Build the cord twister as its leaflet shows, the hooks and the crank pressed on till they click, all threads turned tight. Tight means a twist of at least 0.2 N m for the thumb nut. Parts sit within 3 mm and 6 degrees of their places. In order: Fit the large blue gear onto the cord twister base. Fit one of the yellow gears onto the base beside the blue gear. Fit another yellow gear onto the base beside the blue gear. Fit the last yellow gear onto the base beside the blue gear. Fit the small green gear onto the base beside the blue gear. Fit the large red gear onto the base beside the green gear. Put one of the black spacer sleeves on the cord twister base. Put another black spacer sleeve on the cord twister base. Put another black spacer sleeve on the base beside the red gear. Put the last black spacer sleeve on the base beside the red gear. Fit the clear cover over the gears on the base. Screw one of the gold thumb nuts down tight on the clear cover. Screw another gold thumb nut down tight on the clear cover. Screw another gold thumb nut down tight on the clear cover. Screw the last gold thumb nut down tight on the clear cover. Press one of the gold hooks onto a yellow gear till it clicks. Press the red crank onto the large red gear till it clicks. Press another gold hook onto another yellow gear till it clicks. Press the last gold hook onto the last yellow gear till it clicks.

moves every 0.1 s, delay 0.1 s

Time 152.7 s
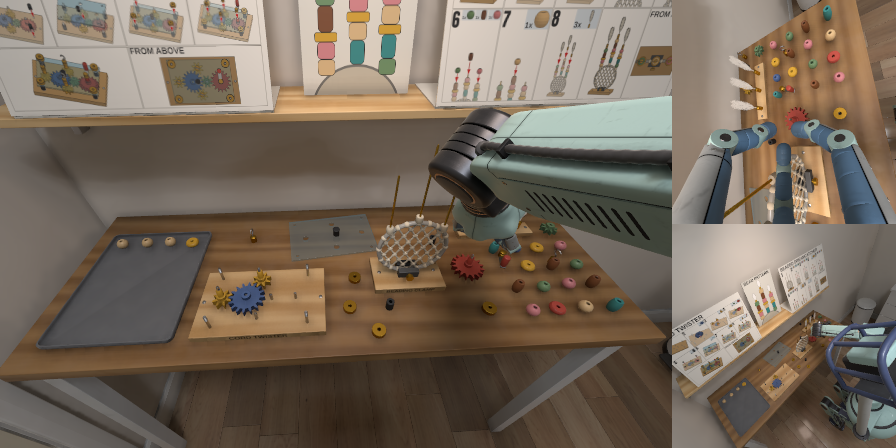C542 R570586337551576541452564440021t500482646i516509647m484509646e555512231 E497542

R530499519503501494500
R529499520503501495500
R528500521503501495500
R527500522503501495500
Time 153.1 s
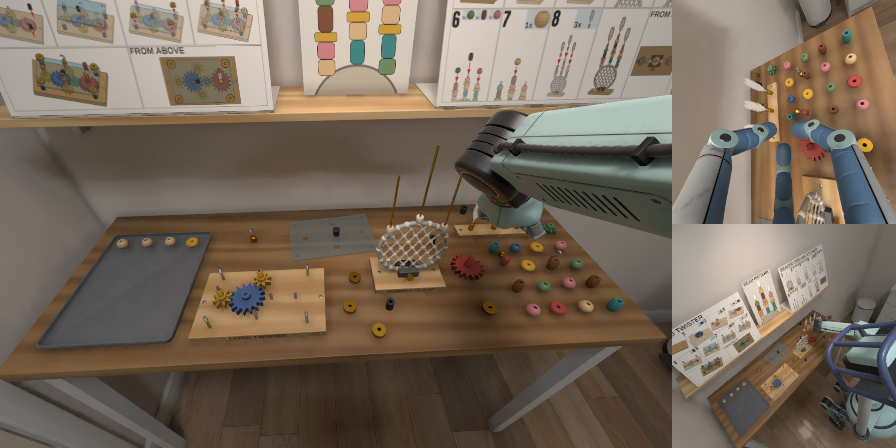C542 R584585345557570543456570444021t500482646i516509647m484509646e553513237 E497542

R527500523503501495500
R527500524503501495500
R526500524503502495500
R526501524503502494500
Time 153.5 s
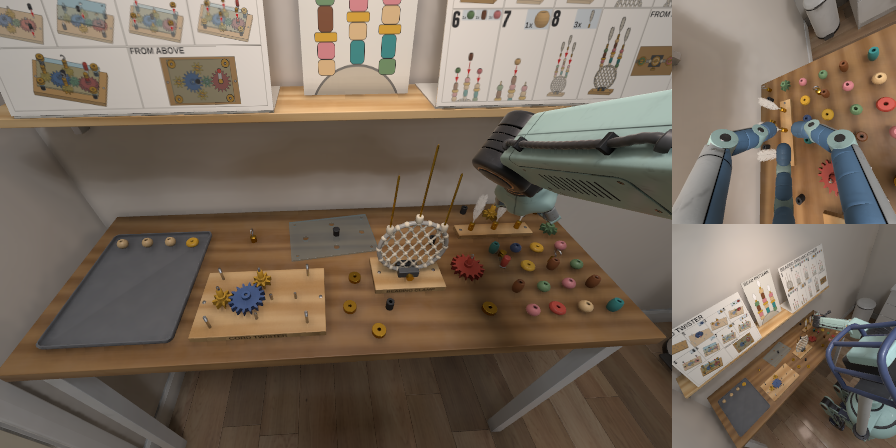C542 R596585355562564545460575447021t500482646i516509647m484509646e553515246 E497542

R526502525503501494500
R525502525503501495500
R526502525503501495500
R525504525502501494500
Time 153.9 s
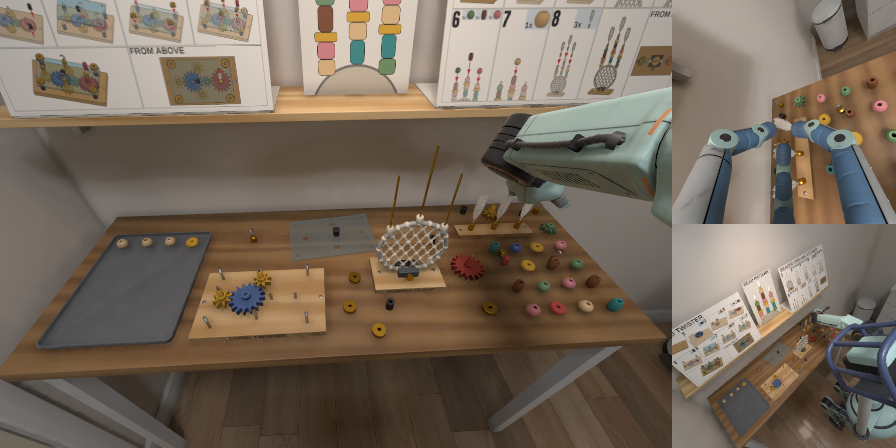C542 R607585366568558545465580451021t500482646i516509647m484509646e555519257 E497542

R524506525502501494500
R522507524502501495500
R520507522501501495500
R514506516500500496500
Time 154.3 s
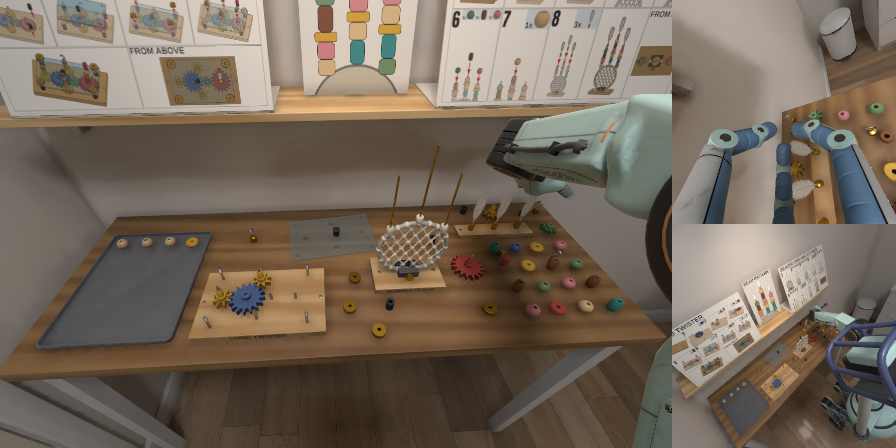C542 R618587377573551545470583453021t500482646i516509647m484509646e558525269 E497542

R507503509
R503501503501500499500
R501500501
R500501501
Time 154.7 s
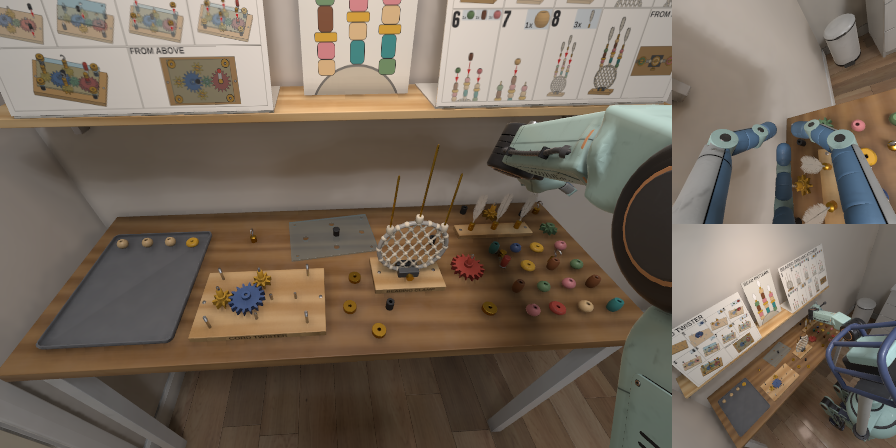C542 R622589381575548545473584454021t500482646i516509647m484509646e559529274 E497542

hold
R500500500
hold
hold
R505502505499500499500
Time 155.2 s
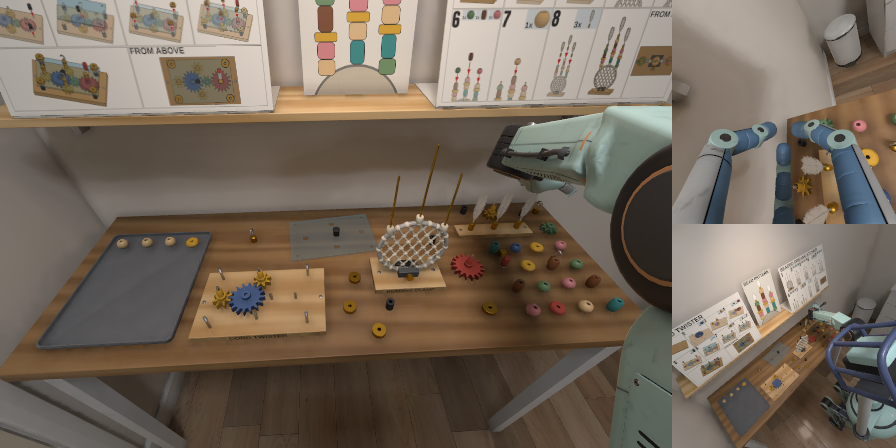C542 R623589382575548545473585454021t500482646i516509647m484509646e559529274 E497542

R511506511499501497500
R516511518499501497500
R517512522498501496500
R516514522497501497500
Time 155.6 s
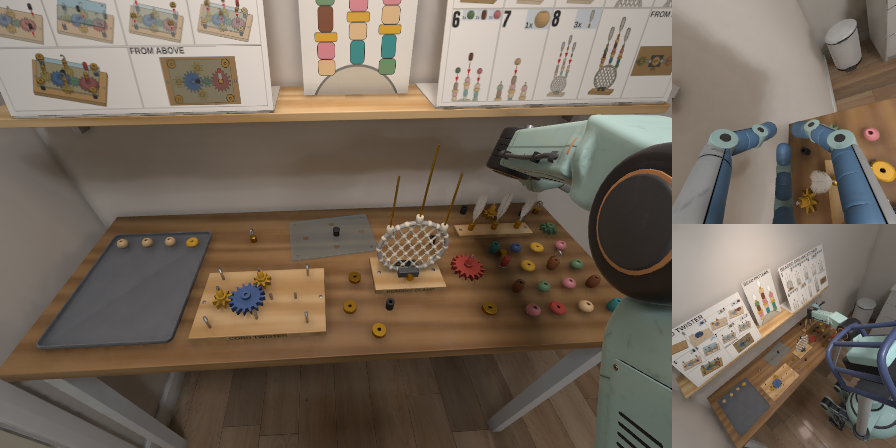C542 R628592387577547543476585453021t500482646i516509647m484509646e561533279 E497542

R513514521496502498500
R510515521496503499500
R506516522495504501500
R500517519495505504500
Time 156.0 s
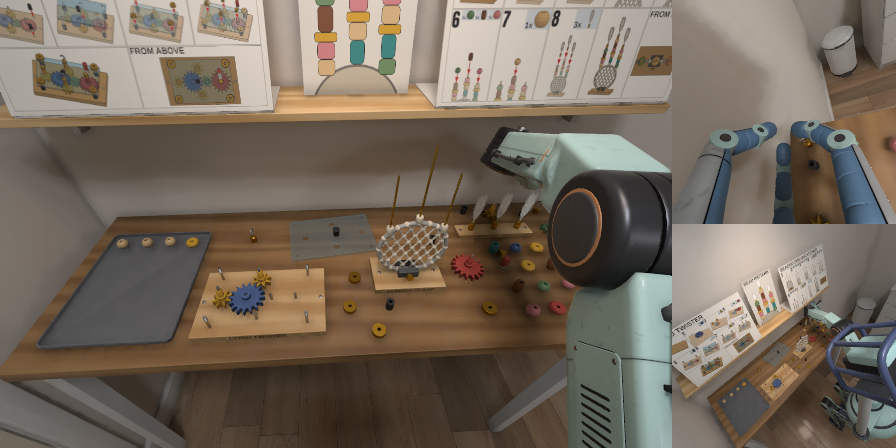C542 R633599396580548537475582448021t500482646i516509647m484509646e565545290 E497542

R494518515497506507500
R490516510499506508500
R487514507500507509500
R486512503501507509500
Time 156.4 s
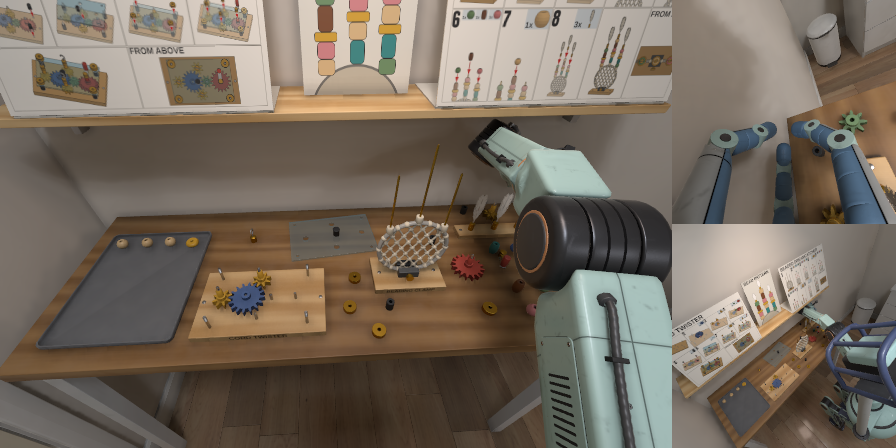C542 R630606402577558527462576447021t500482646i516509647m484509646e566558299 E497542

R484512501502508510500
R484510499503508510500
R485509498503508509500
R490505498502506506500
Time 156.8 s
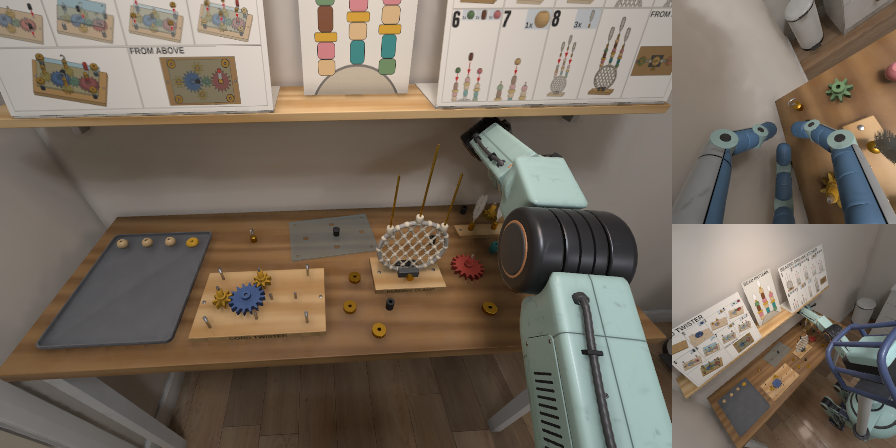C542 R623611402570568521445571455021t500482646i516509647m484509646e565565303 E497542

R495503499
R498502500500501501500
hold
hold
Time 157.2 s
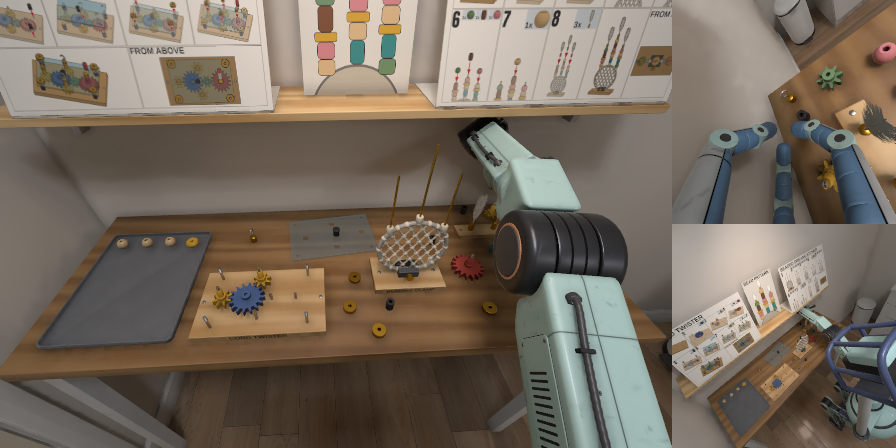C542 R620613402568571519440569458021t500482646i516509647m484509646e565567304 E497542

hold
R496504499498499500500
R492509499495498500500
R489513499493498501500
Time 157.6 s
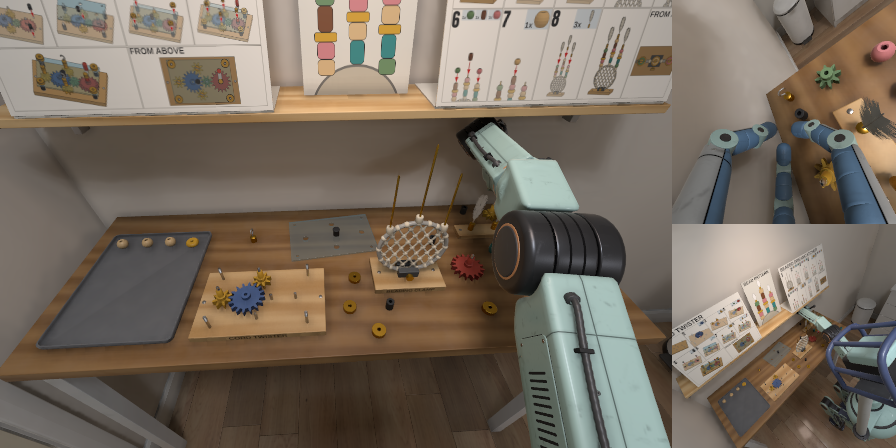C542 R619614401568571518441568456021t500482646i516509647m484509646e564567304 E497542

R489513499493498501500
R491508498498502504500
R494502497504508506500
R492499497507513507500
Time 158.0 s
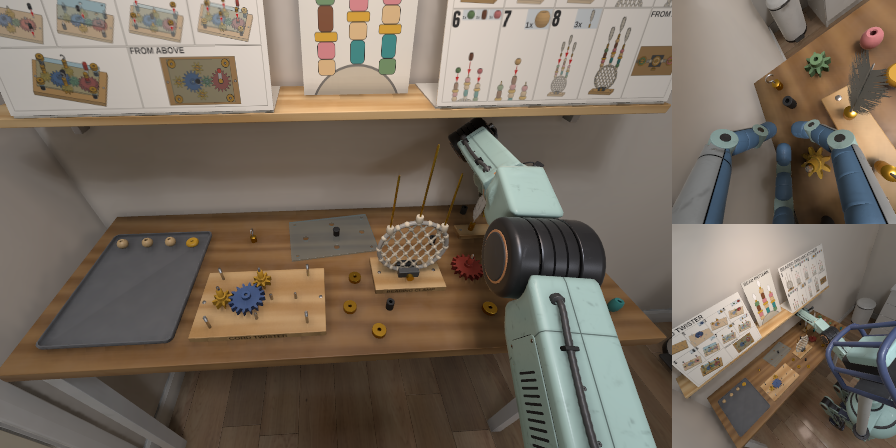C542 R615618401565575514438563454021t500482646i516509647m484509646e563571306 E497542

R488498497508514507500
R486498496508513506500
R487498495507511505500
R487499496506510504500
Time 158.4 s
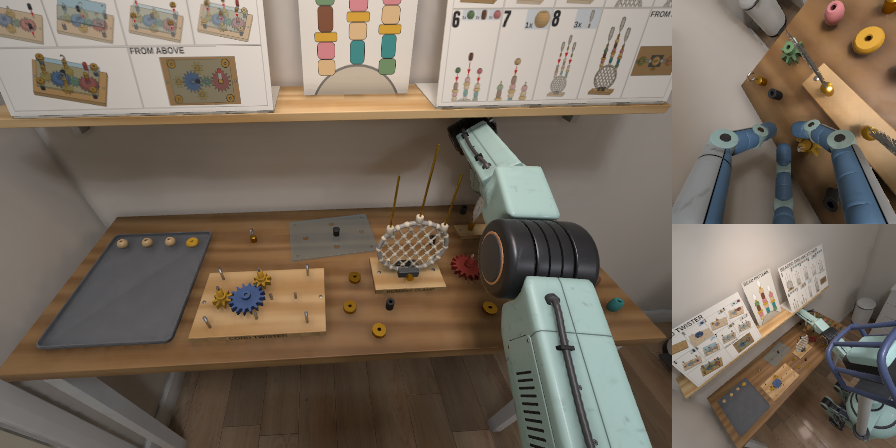C542 R610618399560579510425561475021t500482646i516509647m484509646e563572307 E497542

R488500497505509504500
R491500498504507503500
R496500498502504501500
R498500499501502501500
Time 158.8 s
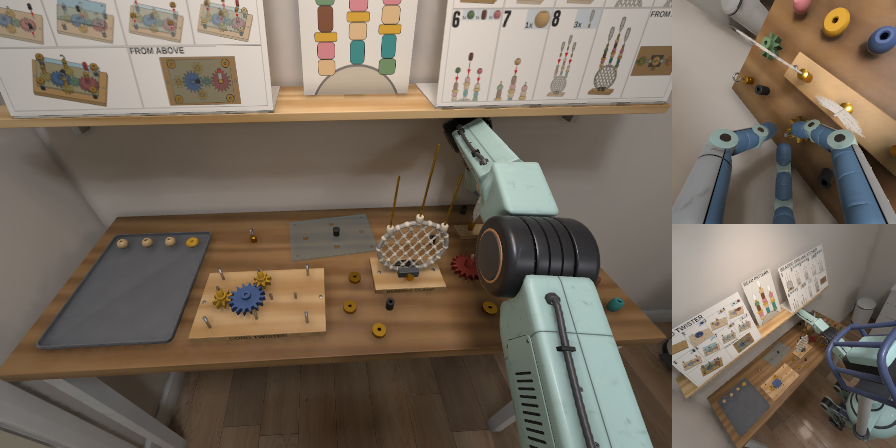C542 R605618398558581509420558488021t500482646i516509647m484509646e561570306 E497542

hold
hold
R500504499500500501500
R500507498500500502500
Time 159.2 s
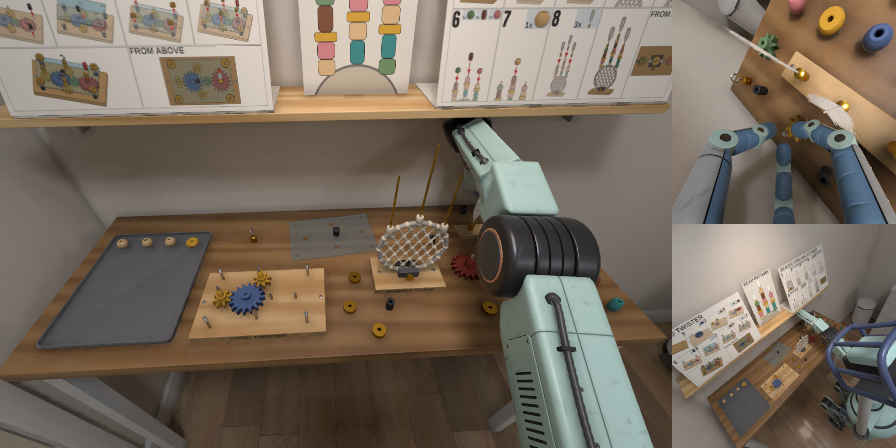C542 R605618398557582509419558489021t500482646i516509647m484509646e561570306 E497542

R501509499499500503500
R501509500499500504500
R501506500
hold
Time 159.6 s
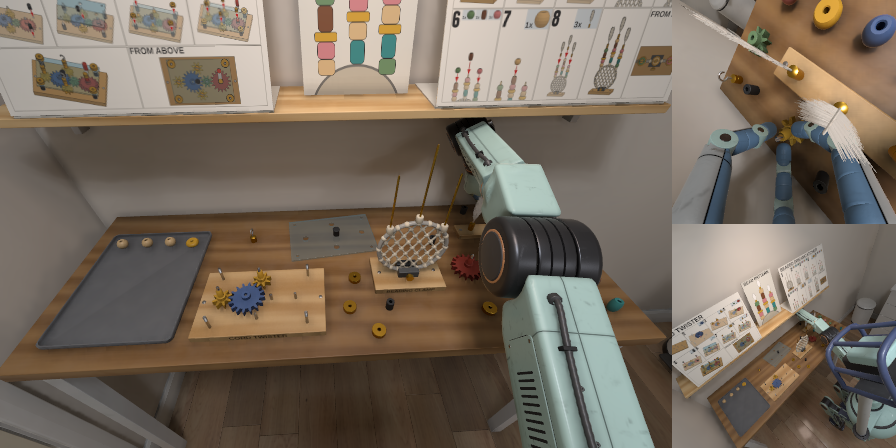C542 R605622397553584508416554489021t500482646i516509647m484509646e562571306 E497542

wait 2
Rt500505500i496498500m504498500
hold
Rt500505500i495498500m504498500
Rt500505500i495498500m504498500
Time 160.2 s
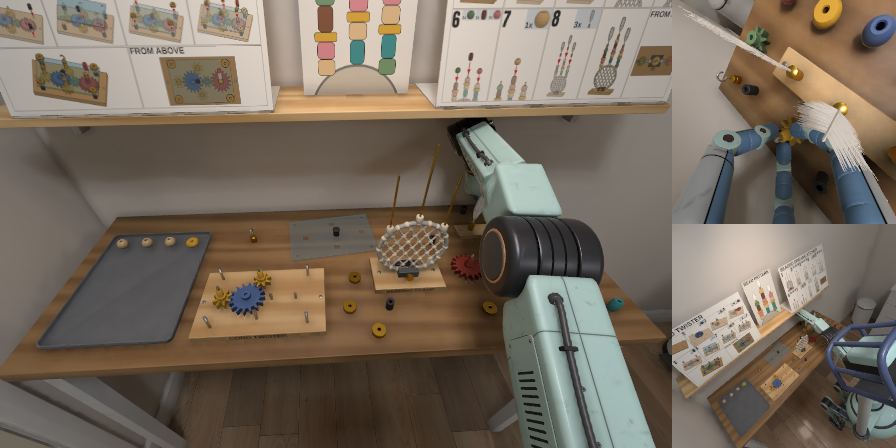C542 R605622397553584508416554489015t500485647i514508647m486508646e562570306 E497542

Rt500505500i495498500m504498500
Rt500501499i498499499m502499499
Rt500504497i493496495m507496496
Rt500508495i489493492m511494493
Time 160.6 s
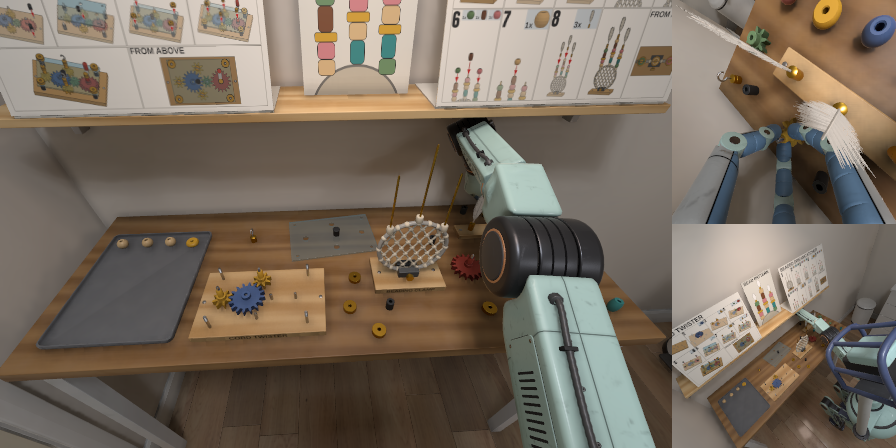C542 R605621397553584508416554489010t500488647i512507648m488507647e562570306 E497542

R500498500t500510495i487493492m512494492
R500494500t500506497i491495495m509496495
R500493500m508497496
R500494500
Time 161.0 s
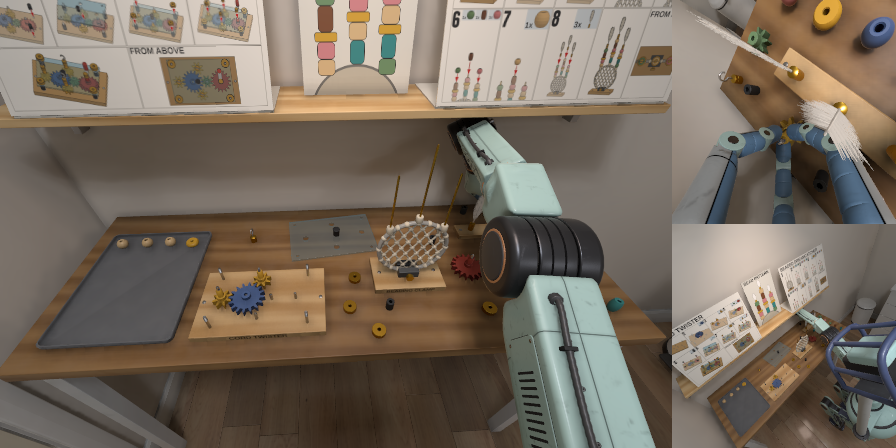C542 R605620397553584508416554488008t500489646i511506646m489506646e562570306 E497542

R500496501
hold
R500499500
hold
